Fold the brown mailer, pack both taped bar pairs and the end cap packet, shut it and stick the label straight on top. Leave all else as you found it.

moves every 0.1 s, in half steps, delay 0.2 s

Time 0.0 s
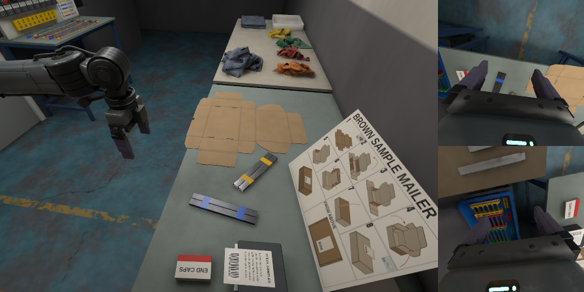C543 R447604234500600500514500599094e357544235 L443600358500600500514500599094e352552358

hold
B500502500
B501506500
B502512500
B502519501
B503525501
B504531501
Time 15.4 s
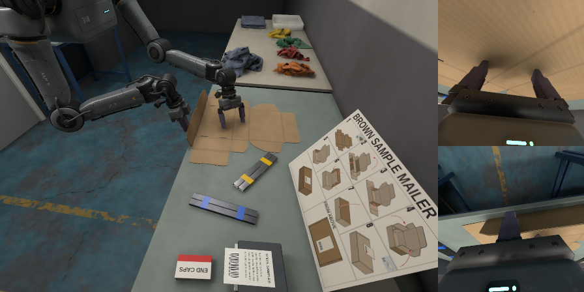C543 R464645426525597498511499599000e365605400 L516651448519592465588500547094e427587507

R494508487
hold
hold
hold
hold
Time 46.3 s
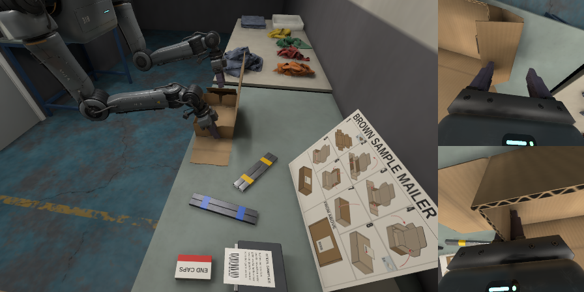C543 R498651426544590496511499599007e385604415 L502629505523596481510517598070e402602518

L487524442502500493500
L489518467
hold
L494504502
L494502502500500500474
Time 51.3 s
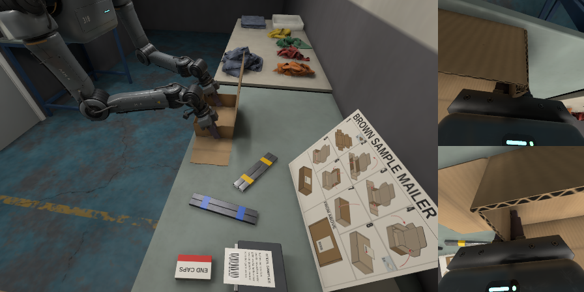C543 R498651426544590496511499599007e384604415 L500650491548588495509500600014e397604543

hold
hold
hold
hold
hold
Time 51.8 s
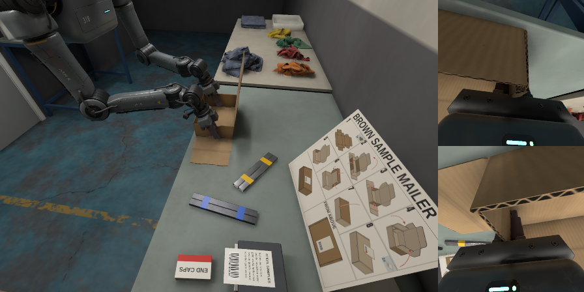C543 R498651426544590496511499599007e385604415 L500650491547588495509500600014e397604543

hold
hold
hold
hold
hold
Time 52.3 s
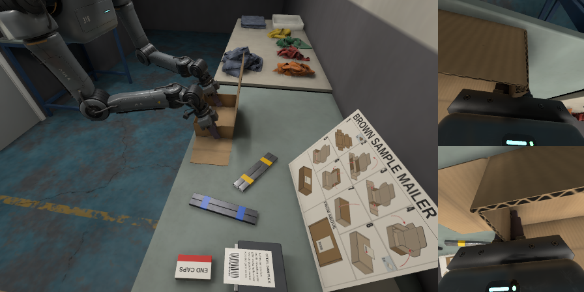C543 R498651426544590496511499599007e385604415 L500650491547588495509500600014e397604543

L489546502500504494526
hold
hold
L489546502499502493500
L490546504
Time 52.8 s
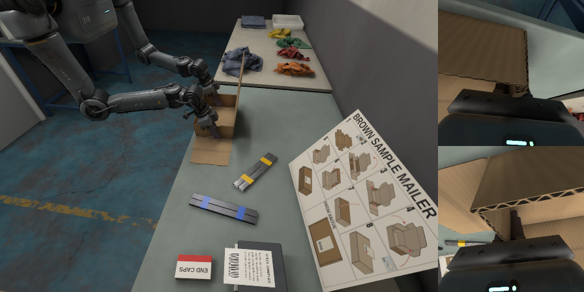C543 R498651426544590496511499599007e385604415 L500650491547588496509500600014e397604543

hold
hold
L491530505
L493506504
L494470502501502492500
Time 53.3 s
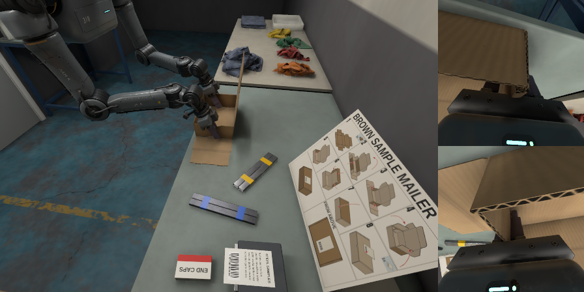C543 R498651426544590496511499599007e385604415 L500650491547588495510501600040e396604542

R483528502500500500534 L494430502
R487514501 L496408498500500500500
R493494501 L495408491502500511520
R494458500 L495426464502500517500
R497414497499500498500 L500454431501500520500
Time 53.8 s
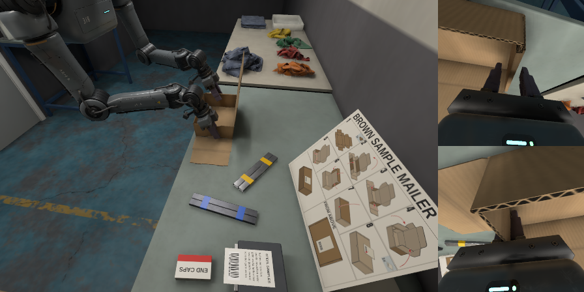C543 R498651426544590496511499599007e385604415 L499639491548587495510500599040e398604543

R493402483500500503500 L503486412501500520500
R485412465504500510530 L500514409501500520500
R478444442506500519500 L499550432503500521500
R479482415508498522500 L501580465501500520500
R482520407508498522500 L504596489500500516500
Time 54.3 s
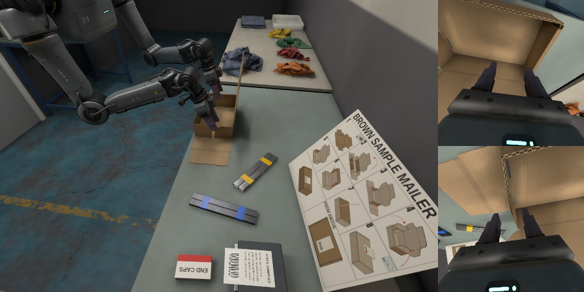C543 R495631422541591497511499599054e388603407 L499627473531595497510500599060e412600527

R486552414507498523500 L502600499502500511500
R492568424506500519500 L498582501
R496576435505500514500 L497550503498500501500
R497560457502500509500 L494530505
R500532479 L491532505
